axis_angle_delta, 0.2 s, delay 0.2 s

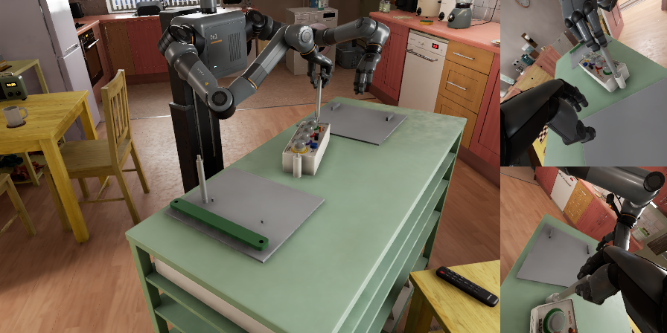R 485 116 1092, 1 0 -100, 34 94 0, 9, tips 17 35 123, 25 60 124, 6 61 124, -14 42 56. L 595 265 1050, 0 0 -100, -17 98 0, 43, tips 16 -17 124, 26 -76 125, 6 -76 124, -13 -40 66. Base. Camera 1159 -1085 1512, -57 66 -49, 77 63 -5

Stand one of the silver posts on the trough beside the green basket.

right position: -0.2 -0.1 -0.2; rotation: 1.00 -0.04 0.01 2.0; gripper: 0.0; thumb: 0.2 2.2 -0.9; index: -0.1 -1.1 -0.4; middle: 0.0 -1.1 -0.5; ring: 0.0 0.0 0.0
left position: 0.0 0.0 0.0; rotation: -0.67 0.59 0.46 0.1; gripper: 4.3; thumb: 0.0 0.0 0.0; index: 0.0 0.0 0.0; ring: 0.0 0.0 -0.1
base: 0.0 0.0 0.0
